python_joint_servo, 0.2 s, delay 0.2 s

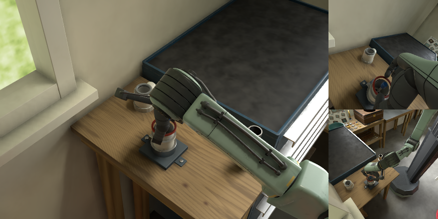R joints -46 21 94 -34 -96 72, 564 346 92, 8 15 -99, 84 -54 -1, 32, tips 21 21 132, 21 91 133, 8 53 78, -14 51 69. Torso joints 783. Camera 13 497 723, 68 -19 -71, -25 -97 2
arm.servo_j([-0.800, 0.362, 1.636, -0.589, -1.676, 1.265])
arm.gripper.move(0.032)
arm.move_thumb(0.021, 0.021, 0.132)
arm.move_index(0.021, 0.091, 0.133)
arm.move_middle(0.008, 0.053, 0.078)
arm.move_ring(-0.014, 0.051, 0.069)
torso.move(0.783)

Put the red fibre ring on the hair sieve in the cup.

arm.servo_j([-0.796, 0.348, 1.623, -0.581, -1.644, 1.285])
arm.gripper.move(0.016)
arm.move_thumb(0.022, 0.025, 0.131)
arm.move_index(0.021, 0.087, 0.132)
arm.move_middle(0.008, 0.053, 0.079)
